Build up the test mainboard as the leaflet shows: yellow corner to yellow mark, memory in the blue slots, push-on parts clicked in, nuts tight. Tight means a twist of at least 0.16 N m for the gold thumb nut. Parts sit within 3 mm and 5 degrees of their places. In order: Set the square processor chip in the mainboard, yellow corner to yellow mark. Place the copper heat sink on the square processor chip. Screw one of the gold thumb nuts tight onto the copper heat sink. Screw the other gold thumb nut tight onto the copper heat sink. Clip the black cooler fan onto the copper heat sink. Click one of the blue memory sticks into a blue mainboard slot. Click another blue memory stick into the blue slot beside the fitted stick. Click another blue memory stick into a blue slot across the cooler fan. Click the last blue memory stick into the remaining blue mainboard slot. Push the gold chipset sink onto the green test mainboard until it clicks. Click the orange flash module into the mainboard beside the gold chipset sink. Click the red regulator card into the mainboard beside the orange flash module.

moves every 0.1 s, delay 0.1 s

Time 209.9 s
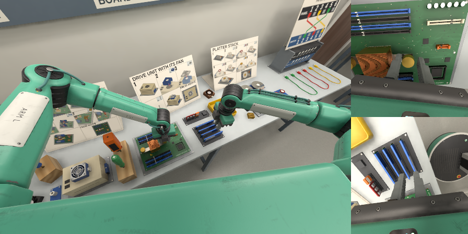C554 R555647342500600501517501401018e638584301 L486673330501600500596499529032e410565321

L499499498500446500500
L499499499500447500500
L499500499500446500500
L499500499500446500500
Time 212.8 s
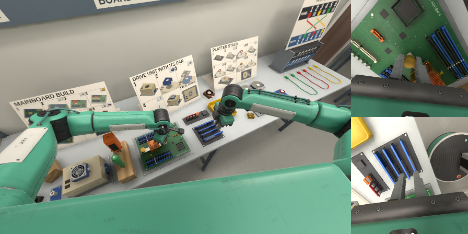C554 R555647342500600501517501401018e638584301 L486673331501600500449501414023e398595308

L500499498500553500500
L500499498500554500500e504482509
L500498498500554500500
L500498498500554500500
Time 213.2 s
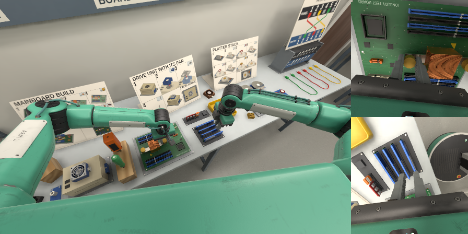C554 R555647341500600501517501401018e638584301 L486673331501600500403501477023e400587312

L500498498500554499500
L500498498500553499500e505484507
L501498499501553499500
L501498499501554499500
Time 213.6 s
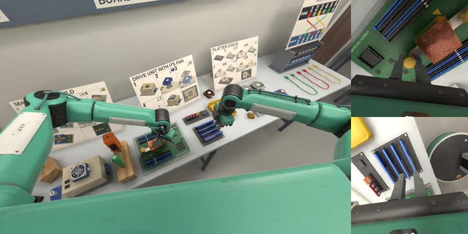C554 R555647341500600501517501401018e638584301 L486673330501600500416501554023e402581315

L501498499500554499500
L501498499500554500500e507485506
L501498499500553500500
L501498499500553500500
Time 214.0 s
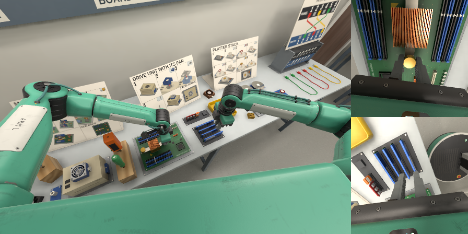C554 R555647342500600501517501401018e638584301 L486673330501600500481500598023e405575318

L501498499500554499500e507486505
L501498499500554499500
L501498499501554500500
L502497499501554500500
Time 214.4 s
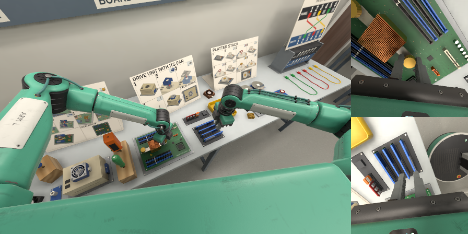C554 R555648342500600501517501401018e638584301 L486673330501600499557500582023e408569320

L502497499501553499500
L502497499500553499500
L502497499501554499500e510488504
L502497499501554499500
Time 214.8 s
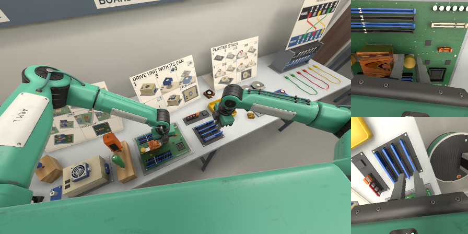C554 R555647341500600501517501401018e638584301 L486674330501600499599499517023e410565321

L502497499501554500500
L503497499501554500500
L503497499501554500500
L503497499501550500500
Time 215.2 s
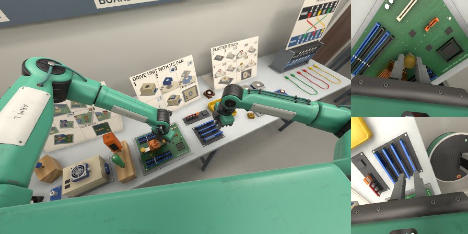C554 R555647341500600501517501401018e638584301 L486673330501600500580499440023e414560322

L503497499501531499500
L503497499501511499500
hold
hold
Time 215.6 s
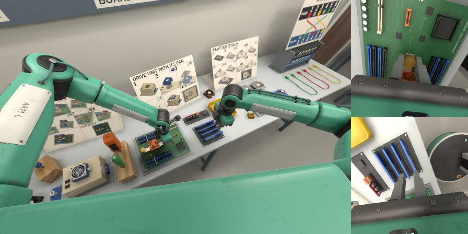C554 R555647341500600501517501401018e638584301 L486673330501600499544499410023e415558323

L500499499500500500500
hold
hold
hold
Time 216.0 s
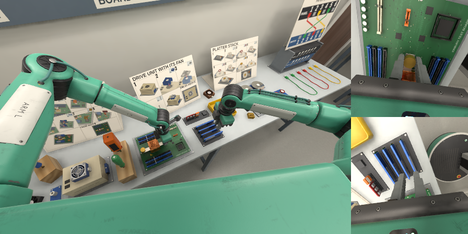C554 R555647341500600501517501401018e638584301 L485673330501600499543499410023e414558323

L499499499500500500500
hold
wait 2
L499499499500496500510
L501498499501477500500
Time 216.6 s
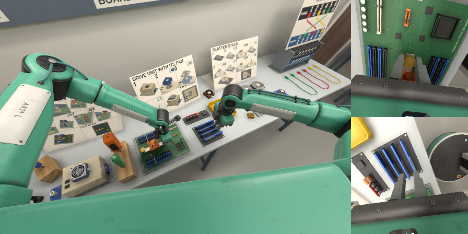C554 R555647341500600501517501401018e638584301 L485673330501600499543499410023e414558323

L502497499500457500500
L502498499500448499500
L500499499500446499500
L499500499500446500500e495509498
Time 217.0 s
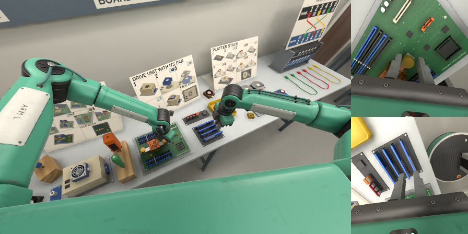C554 R555647342500600501517501401018e638584301 L486673330501600500588499452033e412561322

L499499499500447500500
L499499498500447500500
L499500498500446499500
L499500499500446499500e495511497
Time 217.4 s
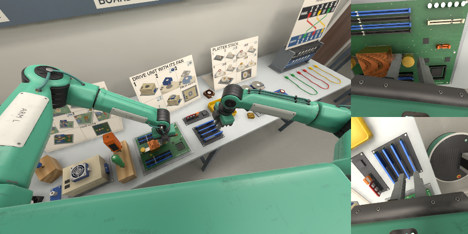C554 R555647342500600501517501401018e638584301 L486673330501600500592499540033e409567320

L499499499499447500500
L499499499500447500500
L499500499500446500500
L499499499500446500500
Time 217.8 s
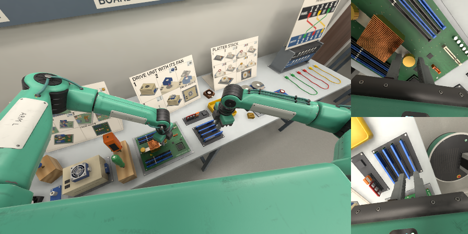C554 R555647342500600501517501401018e638584301 L486673330501600500545500589033e407570319

L499499499500446499500e493513495
L499500498500447499500
L499500499500447500500
L499499499500446500500e496513495
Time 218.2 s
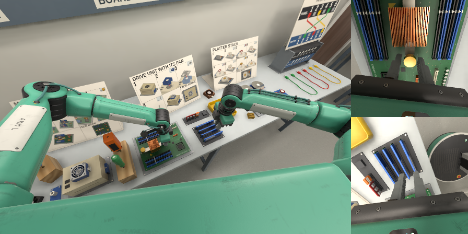C554 R555647342500600501517501401018e638584301 L486673330501600499467501594033e404576317

L498499499500446500500
L499499499500447500500
L499500498500447500500
L499500499500446500500e497514494
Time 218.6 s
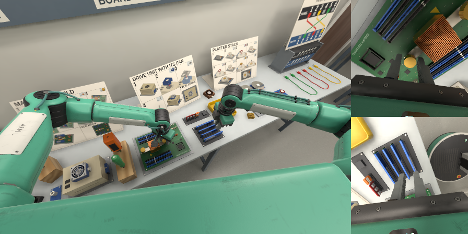C554 R555647342500600501517501401018e638584301 L486673330501600500409501542033e401582315

L499500498500446500500
L499499499500447500500
L499499499500447500500
L499500499500447500500e498516493
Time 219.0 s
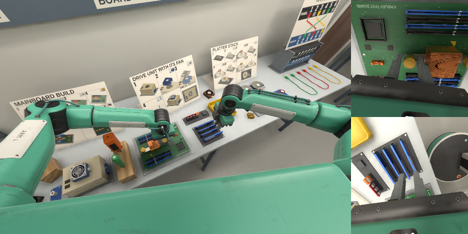C554 R555648342500600501517501401018e638584301 L486673330501600500407501464033e399589311

L499500498500446500500
L499499498500446500500
L499499499500450500500
L499500499500469500500e501508496
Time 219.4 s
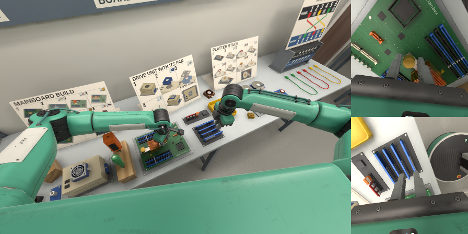C554 R555647342500600501517501401018e638584301 L486673330501600500461501408033e398596307

L499500499500489500500
hold
hold
L499499499500523500467
